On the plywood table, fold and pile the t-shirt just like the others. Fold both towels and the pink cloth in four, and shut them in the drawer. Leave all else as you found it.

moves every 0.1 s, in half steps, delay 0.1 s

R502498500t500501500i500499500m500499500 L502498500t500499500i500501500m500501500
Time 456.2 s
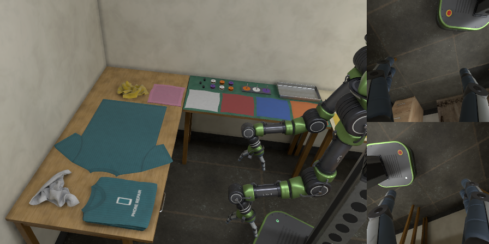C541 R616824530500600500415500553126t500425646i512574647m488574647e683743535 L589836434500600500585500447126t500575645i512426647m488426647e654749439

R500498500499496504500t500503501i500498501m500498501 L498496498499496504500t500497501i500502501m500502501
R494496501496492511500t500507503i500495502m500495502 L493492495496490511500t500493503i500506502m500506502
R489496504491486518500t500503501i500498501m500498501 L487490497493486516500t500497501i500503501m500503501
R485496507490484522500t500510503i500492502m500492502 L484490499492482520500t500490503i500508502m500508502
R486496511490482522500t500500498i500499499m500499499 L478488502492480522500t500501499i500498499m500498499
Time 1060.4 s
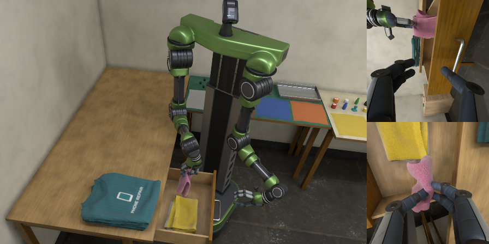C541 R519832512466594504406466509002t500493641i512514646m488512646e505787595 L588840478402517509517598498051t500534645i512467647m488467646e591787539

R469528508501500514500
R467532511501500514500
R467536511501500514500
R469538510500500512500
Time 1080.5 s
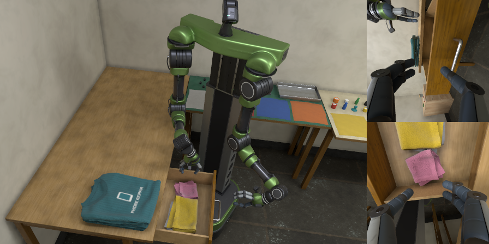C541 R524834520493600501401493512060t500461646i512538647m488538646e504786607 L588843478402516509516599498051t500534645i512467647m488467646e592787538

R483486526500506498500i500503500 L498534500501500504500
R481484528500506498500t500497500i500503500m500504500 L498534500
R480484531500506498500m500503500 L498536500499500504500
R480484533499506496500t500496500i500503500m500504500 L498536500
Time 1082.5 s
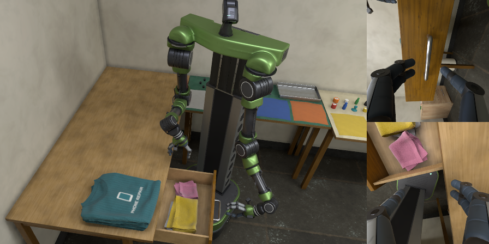C541 R509823542500600500404500527091t500445646i512554647m488554647e513781629 L582868478401510510510599499051t500534645i512467647m488467646e600786525

hold
L500500502
hold
hold
L496500501t500498500i500502500m500501500
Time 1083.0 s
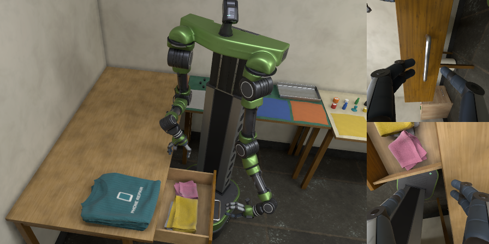C541 R509822542500600500404500528091t500445646i512554647m488554647e513781629 L581869478401510510510599499051t500534645i512467647m488467646e600786525

L490500502t500493499i500506499m500505500
L484498503t500498500i500502500m500501500
L480498504t500491498i500507499m500507499
L476498503t500499501i500502501m500502501
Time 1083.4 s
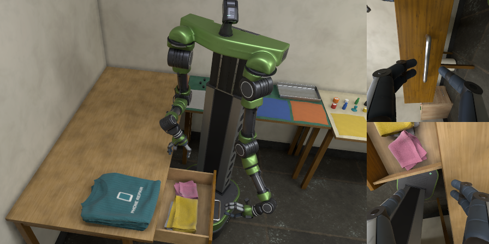C541 R509822542500600500404500528091t500445646i512554647m488554647e513781629 L579869478401510510510599499042t500529645i512471646m488470646e599787526

L474500503t500496500i500503500m500503500
L474500503t500490498i500508499m500508499
L472500504t500499500i500501500m500501500
L472498504t500496499i500504499m500504499
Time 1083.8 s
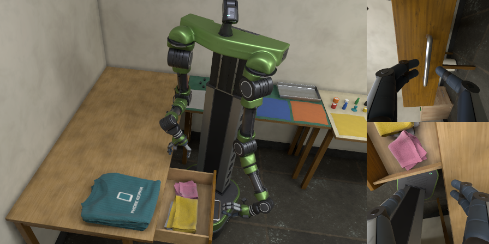C541 R509822542500600500404500528091t500445646i512554647m488554647e513781629 L575869478401510510510599499029t500522644i512477646m488476646e598787528

L472498504t500502502i500501501m500501501
L474498503t500498500i500502500m500502500
L476500503t500500501i500501501m500501501
L480500504t500497500i500502500m500502500
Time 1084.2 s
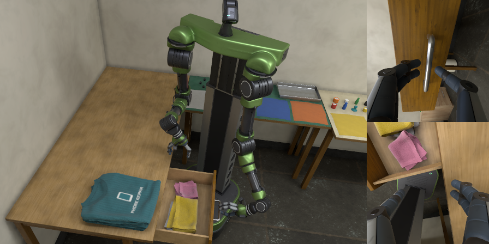C541 R509822542500600500404500528091t500445646i512554647m488554647e513781629 L571869479401510510510599499028t500522645i512478646m488477646e596787531

L484500503t500492498i500507499m500506499
Lt500499500i500502500m500501500
Lt500503501i500499500
L498498500
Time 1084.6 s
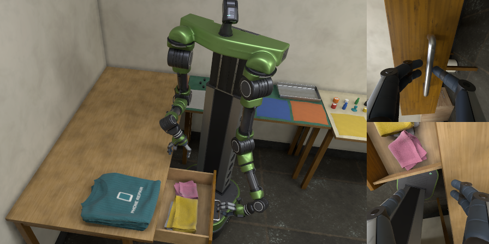C541 R509822542500600500404500528091t500445646i512554647m488554647e513781629 L569869479401510510510599499022t500520645i512481646m488480646e596787531

Lt500497501i500504501m500503501
Li500504500m500504500
Lt500495500i500505500m500505500
Lt500497499m500502499
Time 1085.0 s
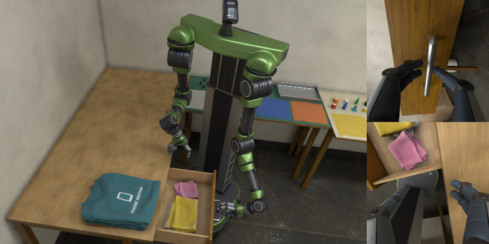C541 R509822542500600500404500528091t500445646i512554647m488554647e513781629 L569869479401510510510599499017t500517646i512483647m488483647e596787532

Lt500492497i500506498m500506498
Lt500498500i500501500m500501500
Lt500495498i500504498m500504499
Lt500489495i500508497m500508497
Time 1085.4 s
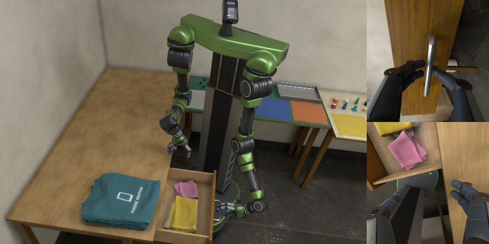C541 R509822542500600500404500528091t500445646i512554647m488554647e513781629 L569869479401510510510599499010t500513645i512487646m488486646e596787532

Lt500481490i500514494m500514494
Lt500480490i500513495m500513495
Lt500481490i500511495
R500500502 Lm500510497
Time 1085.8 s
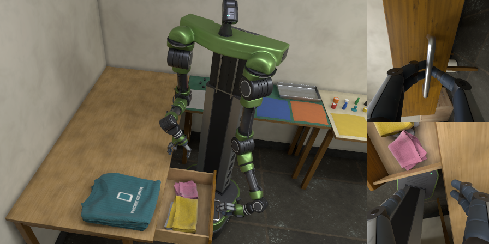C541 R509822542500600500404500528091t500445646i512554647m488554647e513781629 L568869479401510510510599499000t500509643i512495643m488494643e596787532

Lt500482491i500510496m500509496
hold
Lm500508496
Lt500482491i500509496m500509496
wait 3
L502496500i500509495
L496496501
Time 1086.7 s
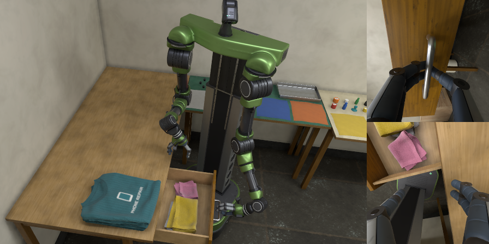C541 R509822542500600500404500528091t500445646i512554647m488554647e513781629 L567869479401510510510599499000t500507643i512497643m488496643e596787532

L490496500t500482490i500510495m500509495
L486494501i500509496m500508496
L480494502m500508496
L474496503i500508496
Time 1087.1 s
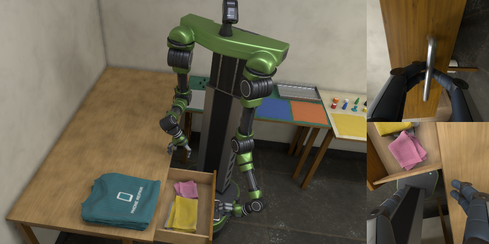C541 R509822542500600500404500527091t500445646i512554647m488554647e513781629 L565869479401510510510599499000t500504641i512498642m488498642e595787533

L470498504t500485492
L468498504i500509496
L466498505
L456498507
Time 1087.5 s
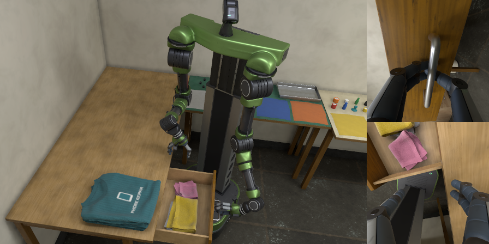C541 R509822542500600500404500527091t500445646i512554647m488554647e513781629 L562869480401511510511599499000t500503641i512498642m488498642e595787535

L448498506
L446498507
L446500507
L446498505
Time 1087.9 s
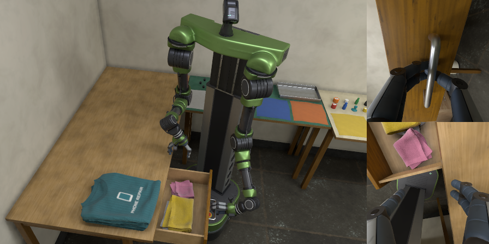C541 R509822542500600500404500527091t500445646i512554647m488554647e513781629 L555869481401511510511599499000t500503641i512498642m488498642e594787537

L446498505
L444498505
L442498506
L440498506
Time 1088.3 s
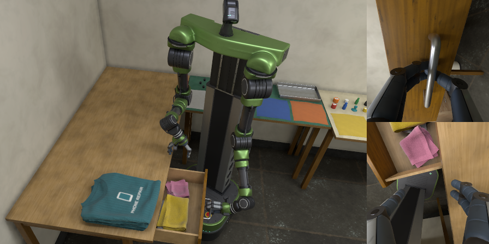C541 R509822542500600500404500528091t500445646i512554647m488554647e513781629 L548869481401511511511599499000t500502641i512499642m488498642e594787539

L440500504
L440498504
L440498504
L440498504
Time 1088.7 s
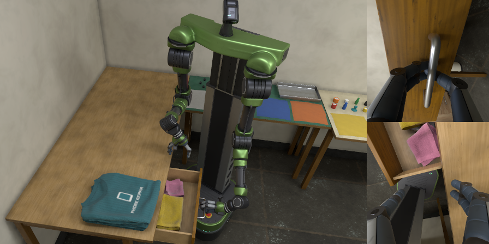C541 R509822542500600500404500528091t500445646i512554647m488554647e513781629 L540869482401511511511599499000t500502641i512499642m488498642e595787540

L439498502
L437498503
L437498503
L437498503
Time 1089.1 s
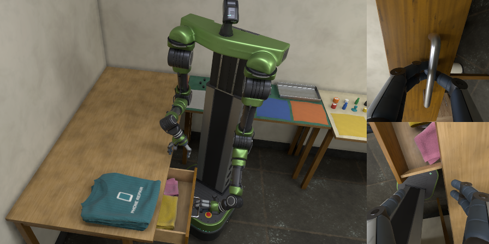C541 R509822542500600500404500528091t500445646i512554647m488554647e513781629 L531869483401511511511599499000t500502641i512499642m488498642e596787540

L437498503
L437498501
L439498500
L439498500
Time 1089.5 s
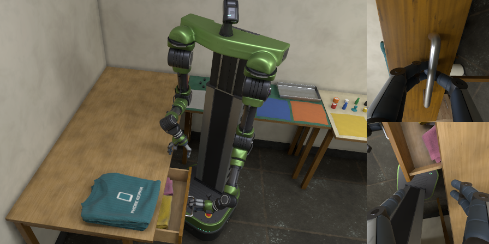C541 R509822542500600500404500528091t500445646i512554647m488554647e513781629 L523869484401511511510599499000t500502641i512499642m488498642e596787539

L439498500
L439498500
L439498500
L441498500
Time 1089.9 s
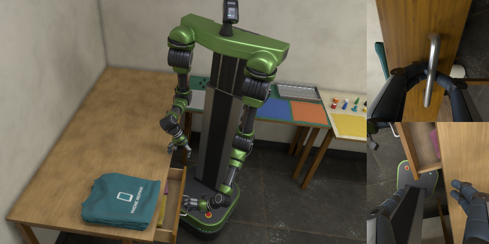C541 R509822542500600500404500528091t500445646i512554647m488554647e513781629 L515869485401511511510599499000t500502640i512499642m488498642e596787536

L441498500
L443498499t500507505i500495504m500495504
L445498499t500505505i500496504m500497504
L445498501i500497504
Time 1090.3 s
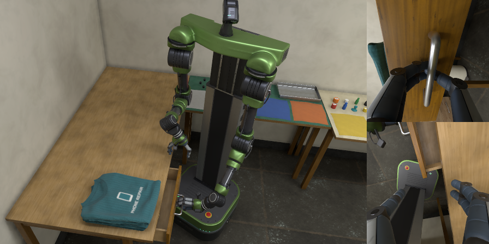C541 R509822542500600500404500528091t500445646i512554647m488554647e513781629 L508869486401510510510599499000t500504643i512497644m488496644e595787534

L447498501t500501503i500499503m500500503
L447498501t500496498i500502499m500503499
L451498500t500486492i500510495m500510495
L451498500t500480487i500515492m500516491
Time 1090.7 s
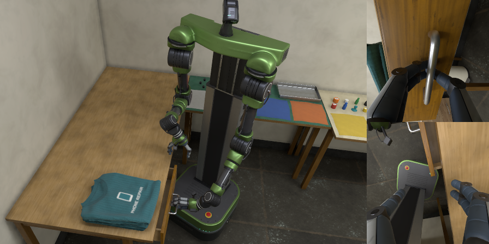C541 R509822542500600500404500528091t500445646i512554647m488554647e513781629 L502869486401511510510599499000t500504644i512498645m488497645e593787532

L453496499t500481489m500515493
L455496501
L459496500
L461496500
